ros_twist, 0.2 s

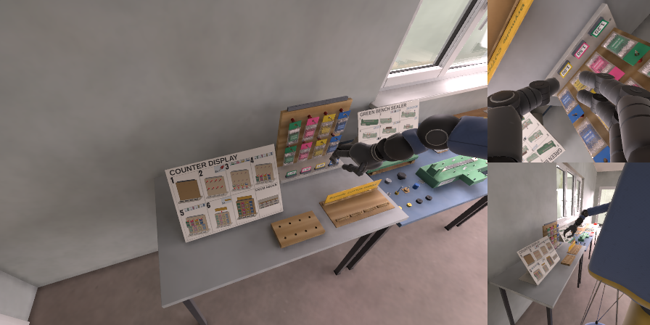R 728 -454 980, 58 16 -80, 50 71 50, 26, tips 0 -25 176, 15 23 178, -15 23 178. Base. Camera 135 -16 1601, 71 -5 -70, -8 -100 -1

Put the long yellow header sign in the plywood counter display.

twist: {linear: {x: -0.078, y: -0.179, z: -0.130}, angular: {x: 0.22, y: 1.06, z: -0.88}}
gripper: {position: 0.025}
thumb: {thumb_x: 0.000, thumb_y: 0.000, thumb_z: 0.000}
index: {index_x: 0.000, index_y: 0.000, index_z: 0.000}
middle: {middle_x: 0.000, middle_y: 0.000, middle_z: 0.000}
cmd_vel: {linear: {x: 0.000, y: 0.000}, angular: {z: 0.00}}
